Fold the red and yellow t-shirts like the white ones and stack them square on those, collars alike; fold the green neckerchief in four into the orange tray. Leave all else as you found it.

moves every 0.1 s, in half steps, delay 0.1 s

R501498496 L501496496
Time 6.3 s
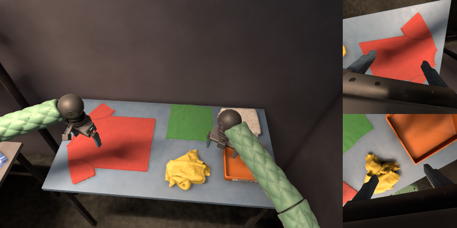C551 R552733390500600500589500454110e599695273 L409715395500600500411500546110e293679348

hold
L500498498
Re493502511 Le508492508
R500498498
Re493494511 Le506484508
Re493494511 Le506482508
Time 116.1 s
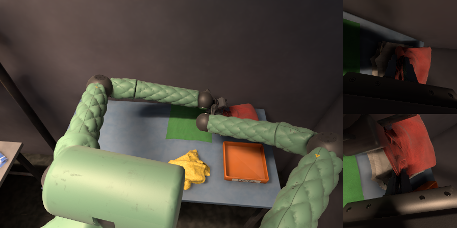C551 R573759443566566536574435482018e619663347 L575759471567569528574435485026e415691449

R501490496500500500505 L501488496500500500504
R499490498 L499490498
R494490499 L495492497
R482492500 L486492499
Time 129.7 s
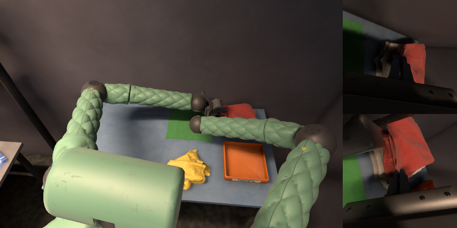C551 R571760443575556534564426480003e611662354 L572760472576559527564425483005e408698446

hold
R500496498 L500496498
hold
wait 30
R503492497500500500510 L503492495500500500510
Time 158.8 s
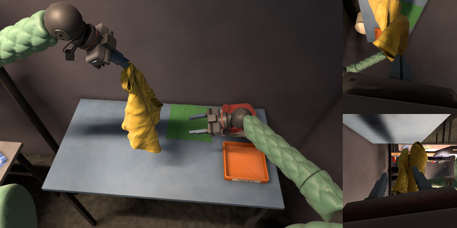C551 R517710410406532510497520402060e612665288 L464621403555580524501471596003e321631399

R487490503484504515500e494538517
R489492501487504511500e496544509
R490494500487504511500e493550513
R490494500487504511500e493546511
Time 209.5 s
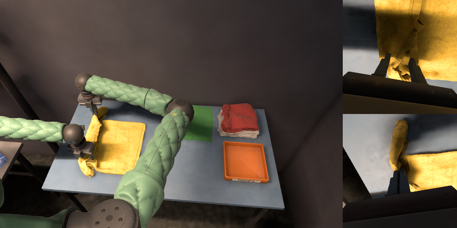C551 R394754463499600491600501501003e507692411 L393766403501600504598500481044e273676384

L502502507499510496500
L501502504499508496500
L501502502500506498500
hold
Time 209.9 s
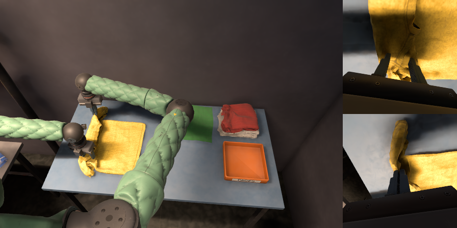C551 R394754463499600491600501501003e507692411 L393767405504600503596497474044e272677384

hold
hold
L499498498500500500495
L499500498500500498490
hold
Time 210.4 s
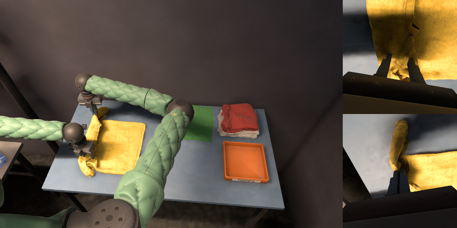C551 R394754463499600491600501501003e507692411 L394768405504600503596497473039e273677384

L499498498
L499496498500500500494
hold
L500498498500500500495
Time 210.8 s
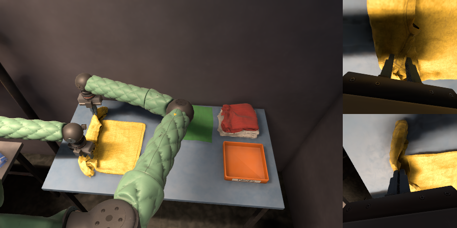C551 R394754463499600491600501501003e507692411 L393768405504600503596497473028e272677383

hold
L499498498500500500495
hold
L498496500500500500491
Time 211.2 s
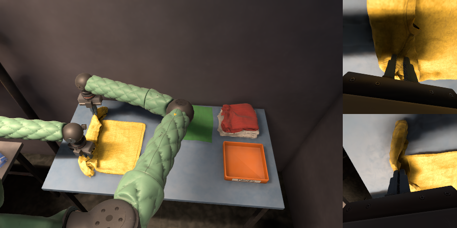C551 R394754463499600491600501501003e507692411 L393768405504600503596497473018e272677383

L498496500500500500491
L499498498500500500505
hold
L500498498
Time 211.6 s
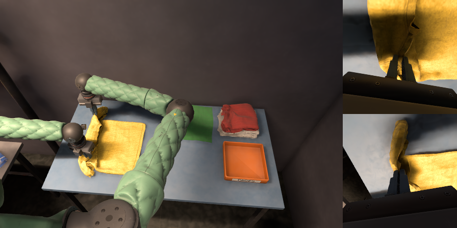C551 R394754463499600491600501501003e507692411 L393768405504600503596497473012e272677383

hold
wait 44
L499498498502500500494
L499498498502500500494
L499496498500500500494
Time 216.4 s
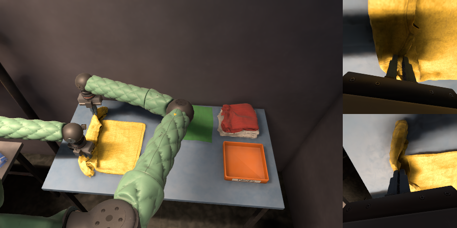C551 R394754463499600491600501501003e507692411 L393768405504600503596497473012e272677383

L500496498500500500495
hold
L500498498500500500495
L499498498
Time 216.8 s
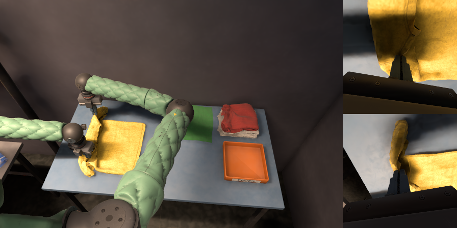C551 R394754463499600491600501501003e507692411 L393768405504600503596497473002e272677383

hold
hold
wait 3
R504494499500502500500 L499478496501496502500
R508490500502504500500 L498458493501492502500
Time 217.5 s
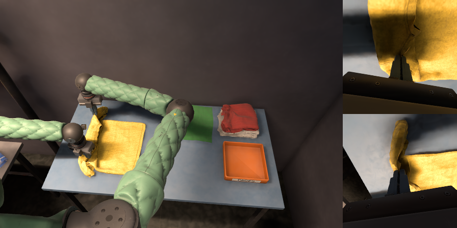C551 R394754463499600491600501501003e507692411 L393768405504600503596497473002e272677383

R510480500 L496438493503490503500
R510472502502504499500 L492428492503488503500
R505462503 L490422491503490503500
R501458502 L489422493502492500500e487456495
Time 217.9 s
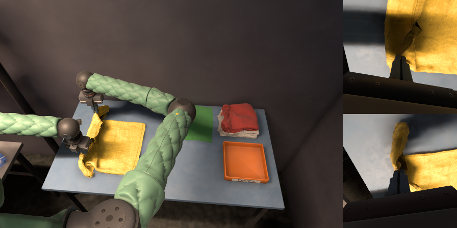C551 R396749464500600493600500498003e509691411 L392754404502600506598500481002e270671383

R500452502500502500500 L489424495502496500500
R498450501 L489422495
R494442501 L487422495
R489432501e480470514 L485424494
